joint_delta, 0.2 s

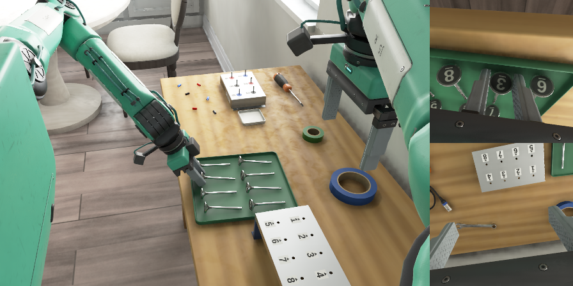R joints 109 10 -89 82 -72 97 -107, 576 46 372, 0 0 -100, 0 100 0, 110. L joints 22 85 -61 134 30 -49 61, 409 374 21, 47 -6 -88, 14 99 1, 27. Torso joints 606. Camera 302 -346 702, 16 77 -62, 98 -20 0

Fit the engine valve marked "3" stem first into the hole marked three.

R499517501515499501498500 L528505521510583469474473
